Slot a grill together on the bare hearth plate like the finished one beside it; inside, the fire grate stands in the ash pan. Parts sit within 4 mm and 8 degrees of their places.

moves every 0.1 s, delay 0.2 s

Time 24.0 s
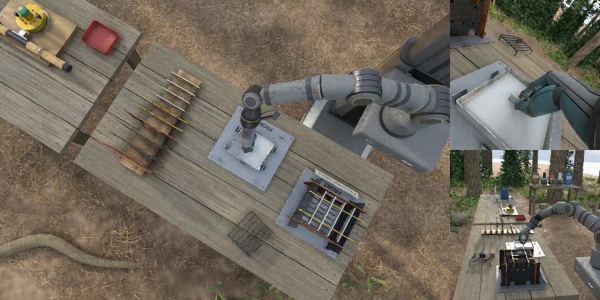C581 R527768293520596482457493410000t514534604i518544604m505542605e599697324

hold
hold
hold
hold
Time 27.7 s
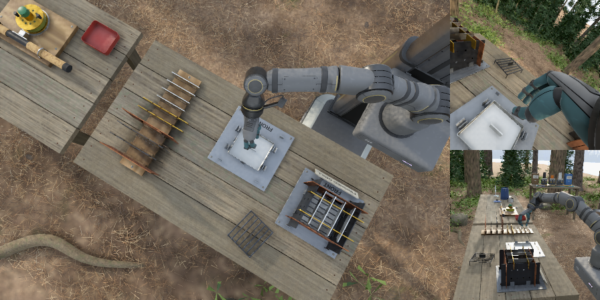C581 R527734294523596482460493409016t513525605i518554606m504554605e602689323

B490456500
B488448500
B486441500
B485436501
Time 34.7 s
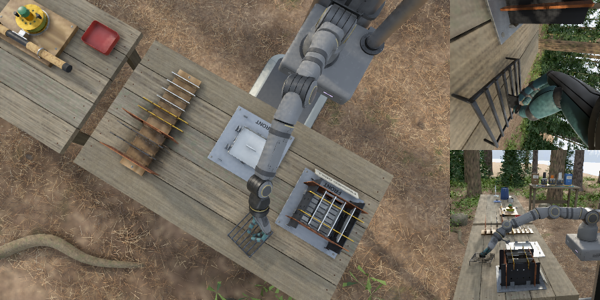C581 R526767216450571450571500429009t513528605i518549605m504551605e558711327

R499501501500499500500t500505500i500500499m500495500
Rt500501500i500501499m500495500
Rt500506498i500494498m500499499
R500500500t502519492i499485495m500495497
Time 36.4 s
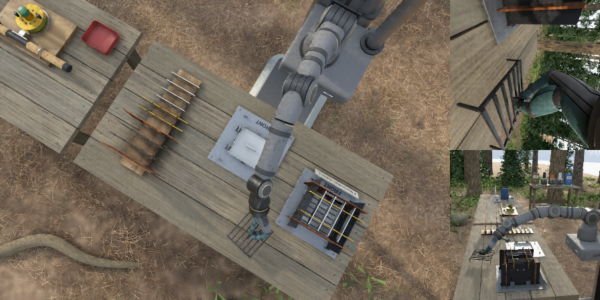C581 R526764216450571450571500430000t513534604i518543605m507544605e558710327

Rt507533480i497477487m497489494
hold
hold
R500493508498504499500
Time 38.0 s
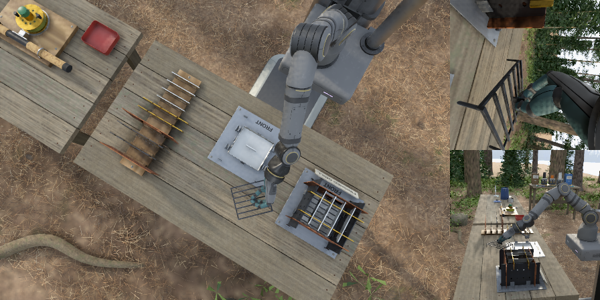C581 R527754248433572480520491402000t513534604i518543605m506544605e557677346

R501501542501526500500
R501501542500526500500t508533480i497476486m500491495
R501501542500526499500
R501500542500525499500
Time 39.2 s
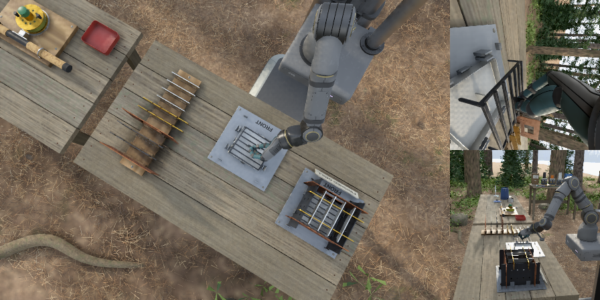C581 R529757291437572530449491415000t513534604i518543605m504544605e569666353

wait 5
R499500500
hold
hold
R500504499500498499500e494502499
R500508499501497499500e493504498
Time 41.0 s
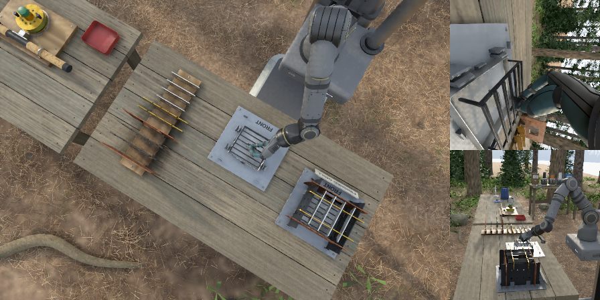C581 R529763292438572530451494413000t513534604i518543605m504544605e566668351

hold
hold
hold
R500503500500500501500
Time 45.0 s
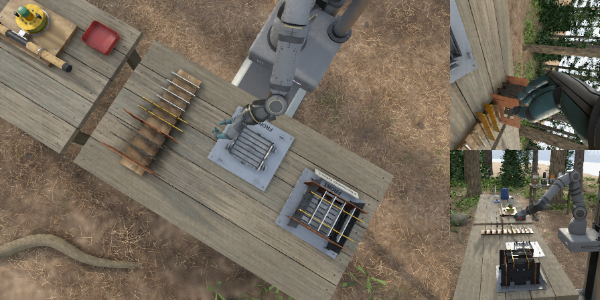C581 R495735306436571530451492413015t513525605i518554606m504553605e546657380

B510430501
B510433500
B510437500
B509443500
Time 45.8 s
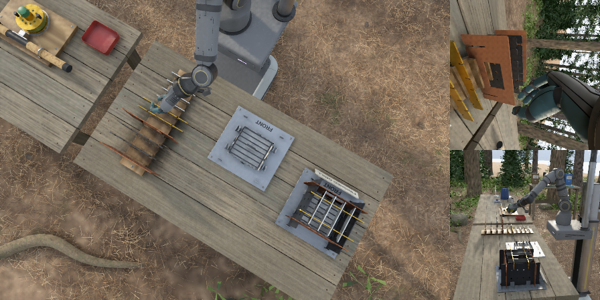C581 R445735326436571530451492413015t513525605i518554606m504553605e496657400

B502487500
hold
hold
hold
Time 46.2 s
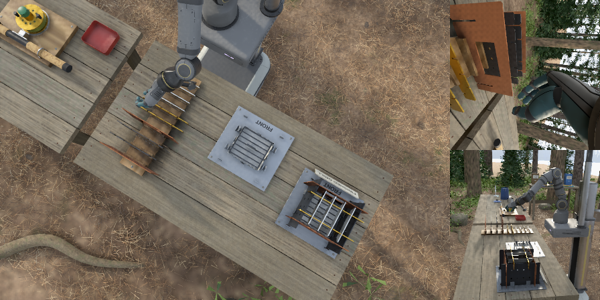C581 R435735331436571530451492413015t513525605i518554606m504553605e486657404

hold
hold
R498500488501500500500
R496501475503501501500
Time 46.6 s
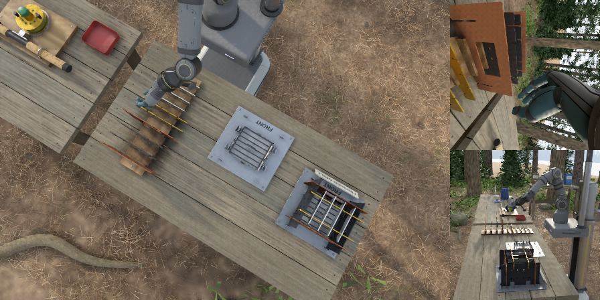C581 R436735330436571530451492413015t513525605i518554606m504553605e486657404

R493502455505501502500
R491503442506502502500
R490507435507502503500
R490512438506502503500
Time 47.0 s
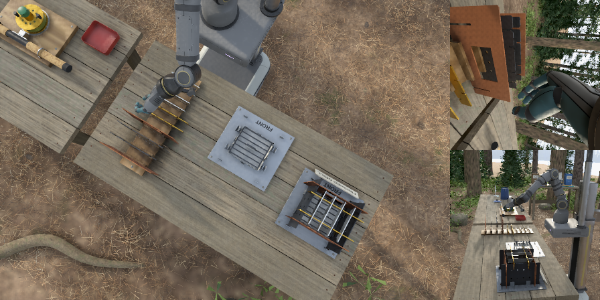C581 R434735321435569533451495413015t513525605i518554606m504553605e479662394

R493521454505501502500
R496528472
R498532488501500501500
R498532496
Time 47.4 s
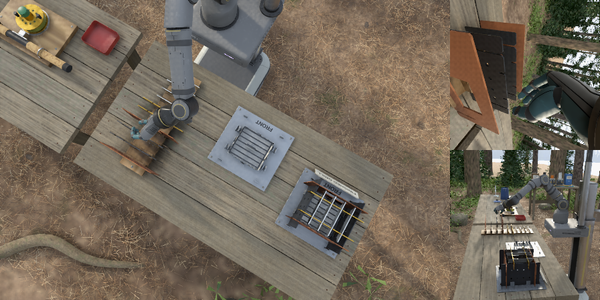C581 R432738304435565539449500414016t513525605i518554606m504553605e475673381

R499527499
R499520500
hold
hold
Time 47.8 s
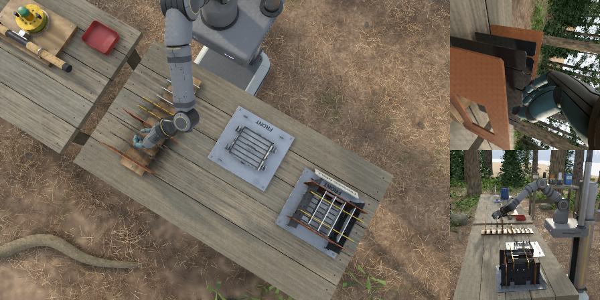C581 R431750301434564540448500414016t513525605i518554606m504553605e473680374

hold
hold
R500502500t500504500i500495500m500497500
R500503499t500506500i500493500m500495500
R500503499i500493499
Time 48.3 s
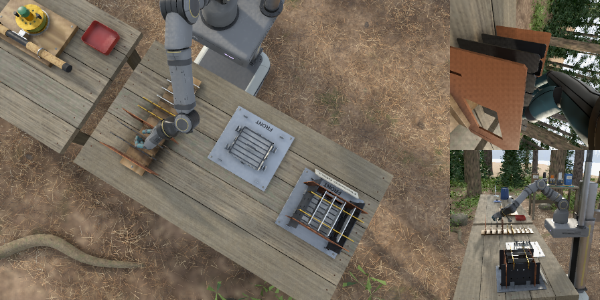C581 R431751301434564539449500414016t513525605i518554606m504553605e473681374

Rt499505500i500492499m500495500
Rt499505500i500493500m500495500
Rt500505500m500495500
Rt500500499i500499500m500495500
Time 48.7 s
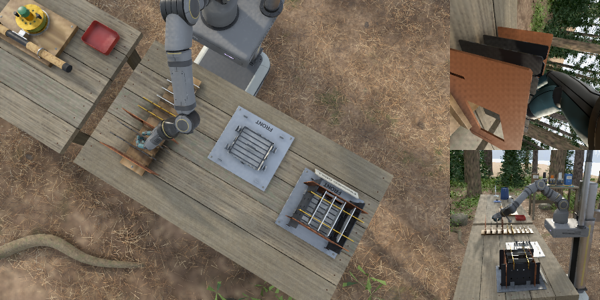C581 R431752300434564539449500414004t513531605i518546605m504549605e473681374

Rt501508497i499494498m500498499
Rt502522490i498486493m500495496
Rt504533482i498479488m500492494
Rt505534480i497477487m500491494
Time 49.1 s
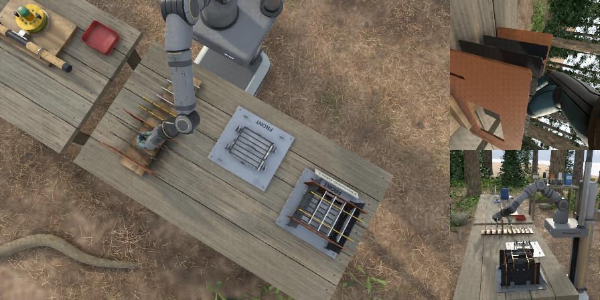C581 R431752300434564539449500414000t513532605i518544606m504544606e473681374

Ri495478487
hold
R499498500m502491495
R499492500i498477487
R500486500
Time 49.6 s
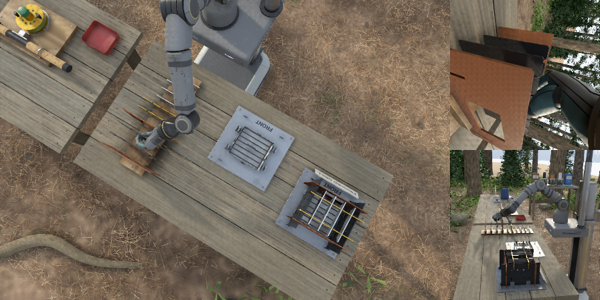C581 R431753300434564539449500414000t512534604i518543605m502544604e473681374

R500478501
R500476501
R500479501
R500485500
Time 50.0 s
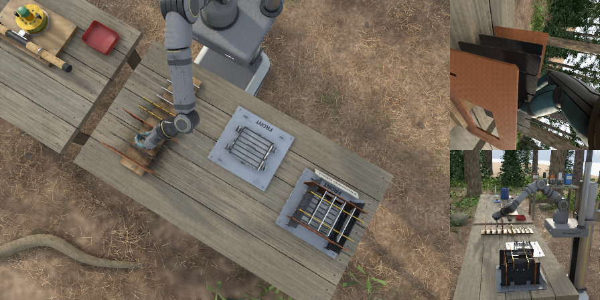C581 R431749300434564539449500414000t512534604i517543605m502544604e473680375

hold
hold
hold
Rt504532481i498476486
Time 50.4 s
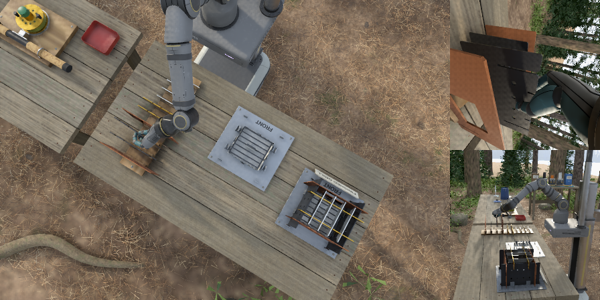C581 R431744300434564539449500414000t512535604i517543605m502544604e474678376

hold
hold
hold
hold
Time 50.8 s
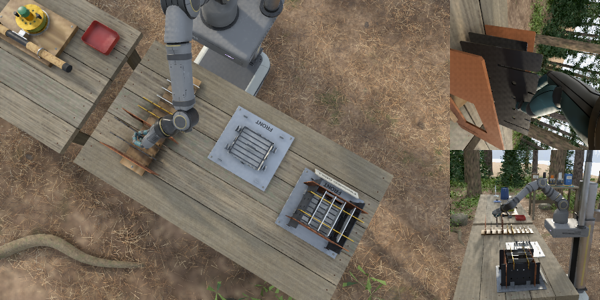C581 R431744300434564539449500414000t512535604i518543605m502544604e474678376

R500498501
hold
hold
hold
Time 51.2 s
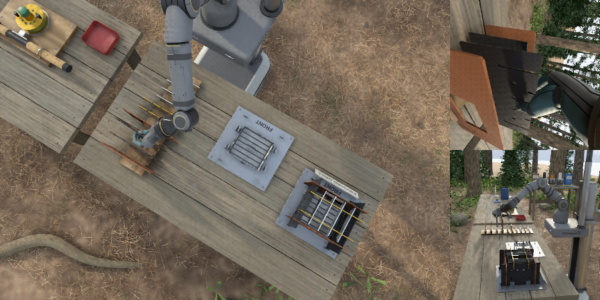C581 R431744300434564539449500414000t512535604i518543605m502544604e474678376

R509496496
R520493490499499500500
R537489480498498500500
R549486473498497500500
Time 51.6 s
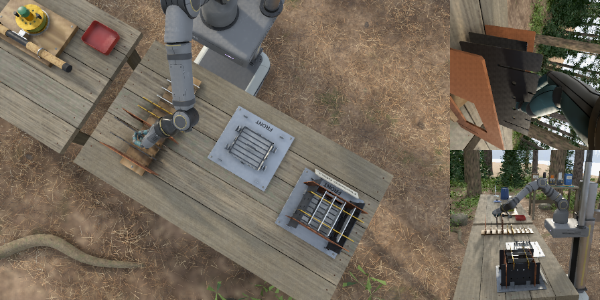C581 R432743300434564539449500414000t512535604i518543605m502544604e475678376

R558484469497496500500
R562484469498495500500
R564485473498490500500
R565487478498486500500
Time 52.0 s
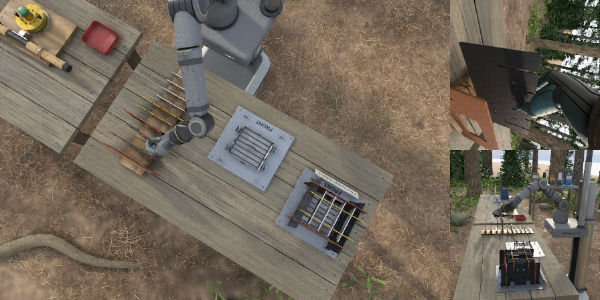C581 R446740292433565536451498413000t512535604i518543605m502544604e479680372

R563490486498481500500
R559493493499478500500
R553495499499476500500i498475485m503490494
R549497502500475499500
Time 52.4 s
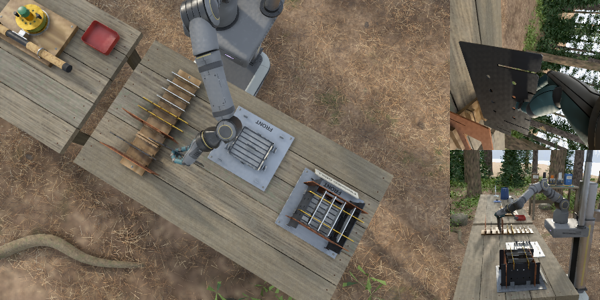C581 R469736283428566523466496406000t512535604i518543605m502544604e488679370

R546498504500475499500
R545499505500475500500m497493497e500485515
R544499505500475500500
R544499505500475500500
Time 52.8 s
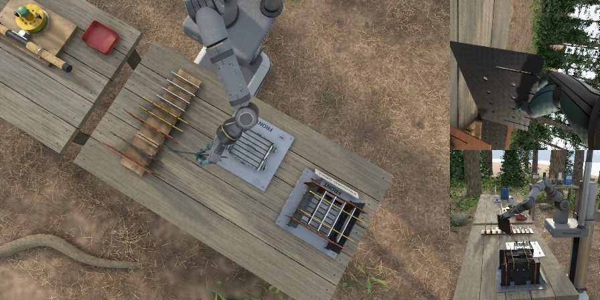C581 R484735282425566504491496401000t512535604i518542605m508544604e490675374

R543498505500475500500t505531482m499489494
R544498505500475500500
R543498505500475500500
R543498504500475500500t507532482m504488493
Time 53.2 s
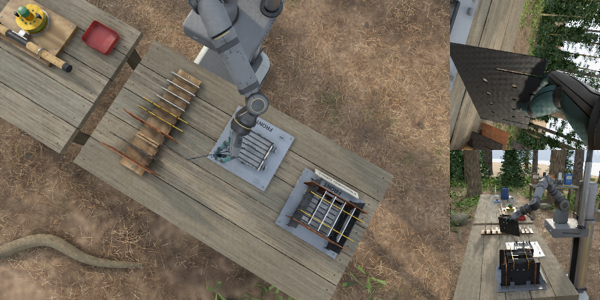C581 R499735283427566482519495402000t510535604i517542605m503545605e490670378

R542498504500475500500
R542498504500475499500
R543498505500475499500
R542498505500475500500
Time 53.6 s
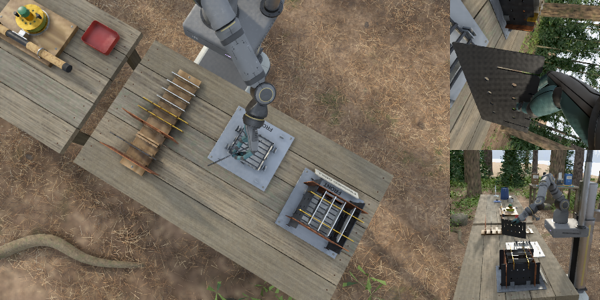C581 R514735283434565462546495412000t511534604i517542605m501544604e491668381

R542498504500475500500
R542499504500475500500
R541501503500476500500e496505493
R539505503500477500500
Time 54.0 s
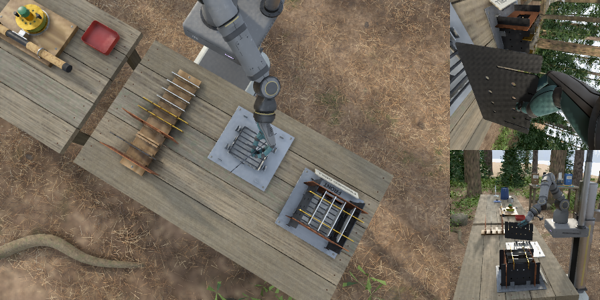C581 R530735284450565443572495431000t511534604i517542605m501543604e491667382

R530512502500482500500
R520520502500487499500
R510520502
R504516501
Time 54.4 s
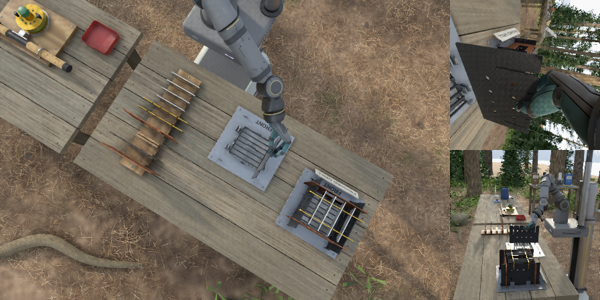C581 R542737284464565434586496449000t511534604i517542605m501543604e490669380

hold
hold
hold
hold
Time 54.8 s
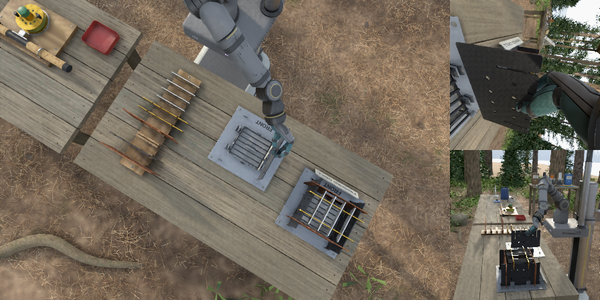C581 R545743284468566432589495454000t511534604i517542605m501543604e488672376

hold
hold
R498498501
hold
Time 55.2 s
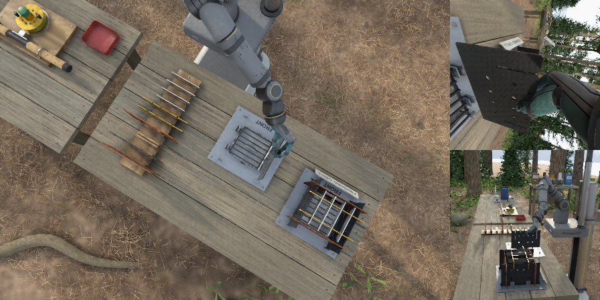C581 R545743284468566432589495454000t511534604i517542605m501543604e488673376

hold
hold
R500504500500501500500
R501509499500502500500t505532481
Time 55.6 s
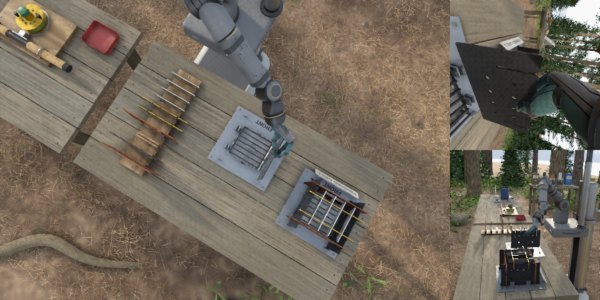C581 R545743284468566432589495454000t511534604i517542605m501543604e488673376

R502511499500503500500
R501509499
R500506500
R500505500
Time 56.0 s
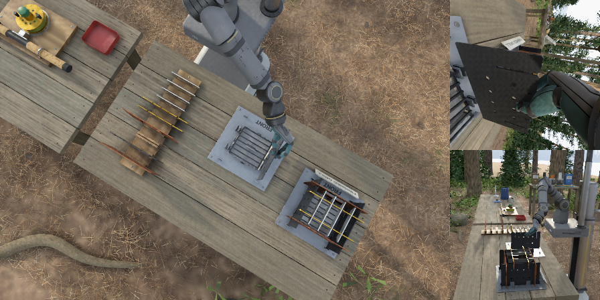C581 R546746284467566432588495452000t511534604i517542605m501543604e489674374

R500505501
R500505501
hold
R499501501
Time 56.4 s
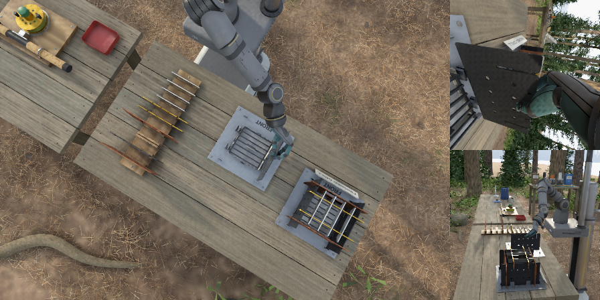C581 R546749284466566433587495451000t511534604i517542605m501543604e489676372

hold
hold
hold
R498504501499500499500
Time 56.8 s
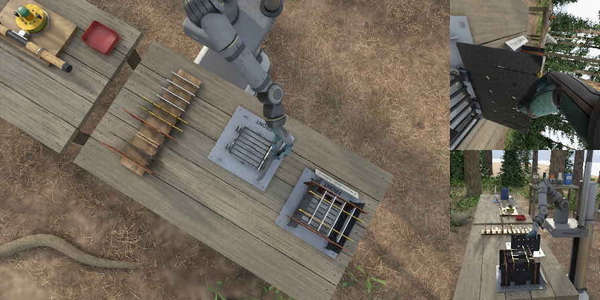C581 R546750284466566433587495451000t511534604i517542605m501543604e489677372

R497510502498500499500
R497513502
R498511502499500499500e493511493
hold
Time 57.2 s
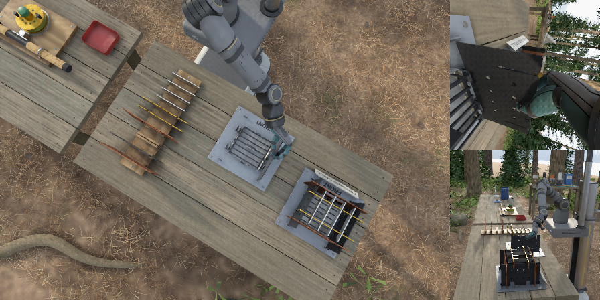C581 R545752284467565432587494451000t511534604i517542605m501543604e488678371

hold
hold
R499499501
R499499501
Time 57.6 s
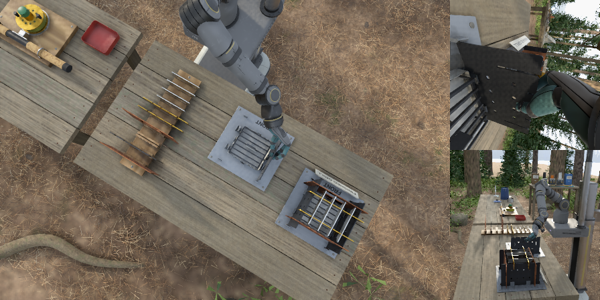C581 R545754284467565432587493451000t511534604i517542605m501543604e486680369

hold
R499500501t502518493i499487494m502494497
Rt501500500i500499500m500499500
Rt500499500i500501500m500501500
Rt500499500i500502500m499502500
R499494500t500499499i500502499m500503499
R499484500t500498499i500503499
